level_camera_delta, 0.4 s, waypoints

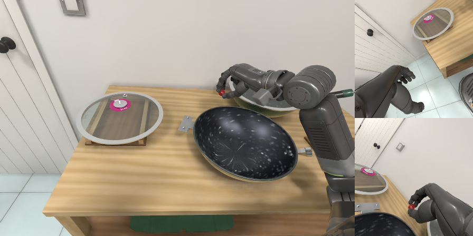R 160 270 466, -28 85 45, -45 -53 72, 8, tips 15 35 125, 24 58 126, 6 59 125, -10 42 58, -21 41 52. L -389 260 108, 4 96 -26, 16 -26 -95, 67, tips 15 -6 124, 21 -88 126, 4 -87 125, -12 -88 122, -27 -87 110. Base. Head -30 33. Camera 462, 4 64 77, 100 -6 0

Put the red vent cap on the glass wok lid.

R371454554482501489492t501508498i499497499m500496498r500500500l500500500 L500500500500500500499t500499500i500499500m500500500l499497498 B500500500
